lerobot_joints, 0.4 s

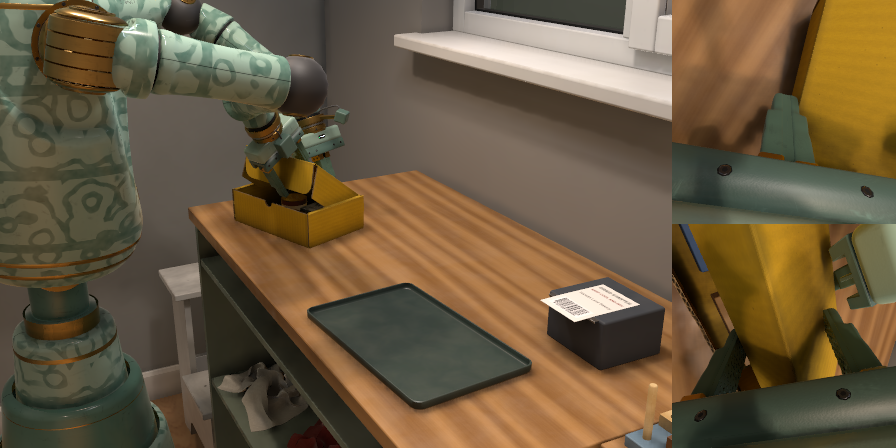R joints 81 6 -102 93 68 -84 17, 487 60 111, 49 14 -86, 83 22 51, 68. L joints 95 14 -133 63 -60 39 125, 586 93 64, 15 -35 -93, -96 -29 -5, 0. Torso joints 381. Base. Camera -186 -1369 605, 44 83 -35, 88 -48 -3
{"right_j1.pos": 81.0, "right_j2.pos": 6.5, "right_j3.pos": -102.0, "right_j4.pos": 92.8, "right_j5.pos": 68.2, "right_j6.pos": -84.1, "right_j7.pos": 17.3, "right_grip.pos": 61, "left_j1.pos": 95.3, "left_j2.pos": 14.5, "left_j3.pos": -133.1, "left_j4.pos": 63.4, "left_j5.pos": -59.9, "left_j6.pos": 38.9, "left_j7.pos": 124.6, "left_grip.pos": 0, "t1.pos": 381.4, "forward.pos": 0.0, "left.pos": 0.0, "turn_left.pos": 0.0}

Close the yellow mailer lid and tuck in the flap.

{"right_j1.pos": 80.9, "right_j2.pos": 6.7, "right_j3.pos": -102.1, "right_j4.pos": 93.5, "right_j5.pos": 68.9, "right_j6.pos": -84.9, "right_j7.pos": 18.2, "right_grip.pos": 54, "left_j1.pos": 95.3, "left_j2.pos": 14.5, "left_j3.pos": -133.1, "left_j4.pos": 63.5, "left_j5.pos": -59.9, "left_j6.pos": 38.9, "left_j7.pos": 124.6, "left_grip.pos": 0, "t1.pos": 381.3, "forward.pos": 0.0, "left.pos": 0.1, "turn_left.pos": 0.0}
